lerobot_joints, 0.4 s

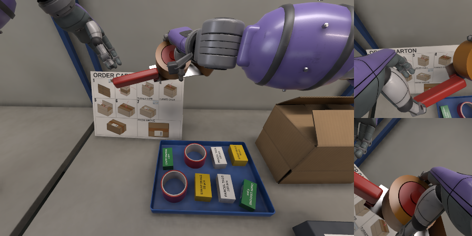R joints 129 32 -93 108 28 -56 74, 621 22 362, 63 17 -76, 68 37 64, 96, tips 17 -13 122, 22 111 120, 4 106 126, -13 102 121. L joints 129 49 -74 86 91 -88 65, 568 193 372, -15 -45 -88, -93 -25 28, 70, tips 15 -5 124, 21 -89 125, 4 -89 125, -12 -90 122. Torso joints 433. Base. Head 2 40. Camera 171 3 505, 77 2 -64, 3 -100 0
{"right_j1.pos": 129.1, "right_j2.pos": 32.3, "right_j3.pos": -93.2, "right_j4.pos": 108.5, "right_j5.pos": 28.0, "right_j6.pos": -55.5, "right_j7.pos": 73.6, "right_grip.pos": 100, "right_thumb_x.pos": 16.7, "right_thumb_y.pos": -13.2, "right_thumb_z.pos": 122.3, "right_index_x.pos": 21.9, "right_index_y.pos": 110.7, "right_index_z.pos": 120.0, "right_middle_x.pos": 4.1, "right_middle_y.pos": 106.1, "right_middle_z.pos": 125.5, "right_ring_x.pos": -12.6, "right_ring_y.pos": 101.8, "right_ring_z.pos": 121.2, "left_j1.pos": 129.2, "left_j2.pos": 49.3, "left_j3.pos": -74.2, "left_j4.pos": 86.5, "left_j5.pos": 90.8, "left_j6.pos": -88.1, "left_j7.pos": 64.6, "left_grip.pos": 73, "left_thumb_x.pos": 14.6, "left_thumb_y.pos": -4.5, "left_thumb_z.pos": 124.3, "left_index_x.pos": 21.1, "left_index_y.pos": -88.9, "left_index_z.pos": 125.1, "left_middle_x.pos": 4.0, "left_middle_y.pos": -89.4, "left_middle_z.pos": 125.1, "left_ring_x.pos": -12.0, "left_ring_y.pos": -90.2, "left_ring_z.pos": 121.6, "t1.pos": 432.9, "forward.pos": 0.0, "left.pos": 0.0, "turn_left.pos": 0.0, "pan.pos": 1.6, "tilt.pos": 40.0}

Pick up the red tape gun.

{"right_j1.pos": 128.3, "right_j2.pos": 31.2, "right_j3.pos": -92.6, "right_j4.pos": 109.2, "right_j5.pos": 25.3, "right_j6.pos": -57.0, "right_j7.pos": 75.6, "right_grip.pos": 96, "right_thumb_x.pos": 14.0, "right_thumb_y.pos": 16.0, "right_thumb_z.pos": 125.3, "right_index_x.pos": 19.6, "right_index_y.pos": 76.2, "right_index_z.pos": 125.8, "right_middle_x.pos": 6.0, "right_middle_y.pos": 77.4, "right_middle_z.pos": 125.3, "right_ring_x.pos": -12.6, "right_ring_y.pos": 101.7, "right_ring_z.pos": 121.3, "left_j1.pos": 129.1, "left_j2.pos": 49.5, "left_j3.pos": -74.5, "left_j4.pos": 86.7, "left_j5.pos": 90.9, "left_j6.pos": -87.7, "left_j7.pos": 64.6, "left_grip.pos": 73, "left_thumb_x.pos": 15.0, "left_thumb_y.pos": -4.4, "left_thumb_z.pos": 124.1, "left_index_x.pos": 21.1, "left_index_y.pos": -88.8, "left_index_z.pos": 124.8, "left_middle_x.pos": 3.9, "left_middle_y.pos": -89.9, "left_middle_z.pos": 125.1, "left_ring_x.pos": -12.1, "left_ring_y.pos": -90.5, "left_ring_z.pos": 121.5, "t1.pos": 434.6, "forward.pos": 0.0, "left.pos": -0.1, "turn_left.pos": 0.0, "pan.pos": 1.7, "tilt.pos": 40.0}
